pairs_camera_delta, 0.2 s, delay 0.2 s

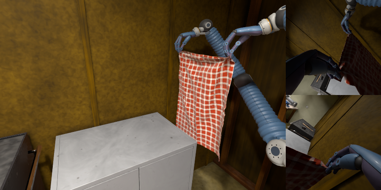R 259 -311 1056, -36 88 30, -93 -33 -14, 0, tips 14 32 144, 23 44 143, 6 46 142, -10 41 138. L 424 -201 739, -36 79 49, 80 53 -28, 1, tips 13 -30 144, 23 -45 142, 5 -46 143, -10 -42 138. Camera 1455, -1 -94 -33

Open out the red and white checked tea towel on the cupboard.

R: position x=+0 y=+1 z=+0 rotation rx=+0.0 ry=-0.1 rz=-0.1 thumb thumb_x=+2 thumb_y=+15 thumb_z=-1 index index_x=-3 index_y=-9 index_z=-4 middle middle_x=+0 middle_y=-4 middle_z=-2 ring ring_x=+0 ring_y=+0 ring_z=-1 | L: position x=+0 y=+0 z=+0 rotation rx=+0.0 ry=+0.0 rz=-0.1 grip=-1 thumb thumb_x=+2 thumb_y=-16 thumb_z=-1 index index_x=-1 index_y=+7 index_z=-3 middle middle_x=+0 middle_y=+6 middle_z=-3 ring ring_x=+0 ring_y=+0 ring_z=+0
